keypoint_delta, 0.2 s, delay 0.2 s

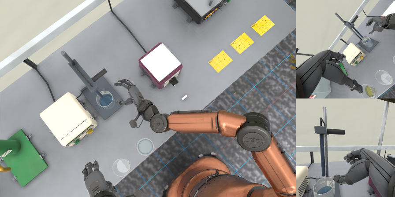R -125 881 203, -82 55 15, -7 -35 94, 53, tips 13 10 104, 17 75 105, 3 75 105, -10 78 102. L -138 718 -92, 0 100 0, 65 0 -76, 81, tips 13 10 103, 18 -89 104, 3 -89 105, -11 -90 102. Camera 1074, -1 98 20, 100 1 0

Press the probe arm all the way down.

R492435488519519550508498510t500506500i500493500m500492500r500494500 L500500500
